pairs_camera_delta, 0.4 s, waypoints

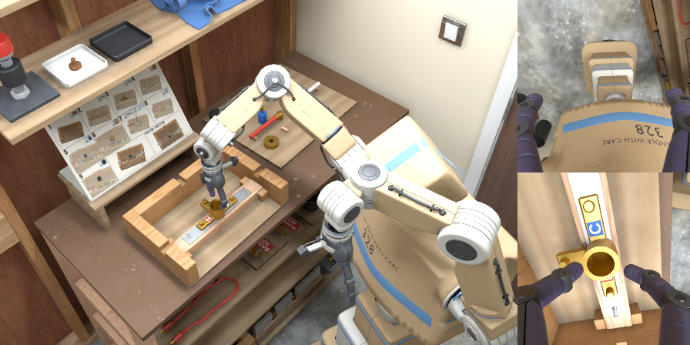R -129 83 1719, 4 67 74, 54 61 -59, 43, tips 0 -30 146, 0 29 146. L 164 218 1218, 5 67 74, -43 -65 62, 126, tips 0 75 146, 0 -74 147. Base. Camera 1446, -4 -67 -74

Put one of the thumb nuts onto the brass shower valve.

R: position x=+2 y=-1 z=+1 rotation rx=+0.1 ry=+0.1 rz=-0.1 grip=+1 thumb thumb_x=+0 thumb_y=+0 thumb_z=+0 index index_x=+0 index_y=+1 index_z=+0 | L: position x=+1 y=-1 z=+0 | base forward=-43 left=-16 turn_left=+1.3
